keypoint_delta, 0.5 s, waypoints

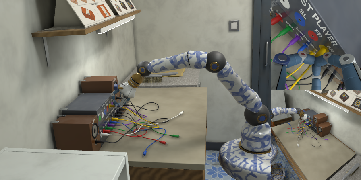R -147 550 1490, -64 76 14, -7 -24 97, 0, tips 0 -9 133, 4 2 130, -8 6 134. Base. Camera 687, -3 30 95, 100 8 0

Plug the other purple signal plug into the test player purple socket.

R502500500501505476498494523t500489499i513507502m490505499 B500500500
